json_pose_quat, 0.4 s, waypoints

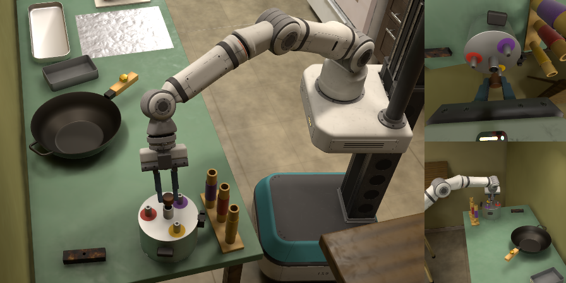R 621 542 180, -10 57 -81, -99 -13 3, 26. Camera 599 1373 1250, -6 -69 -72, -100 4 5
{"arm": {"position": [0.621, 0.542, 0.180], "rotation": [0.190, -0.713, 0.631, 0.239], "gripper": 0.026}}

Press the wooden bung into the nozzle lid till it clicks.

{"arm": {"position": [0.621, 0.540, 0.170], "gripper": 0.000}}
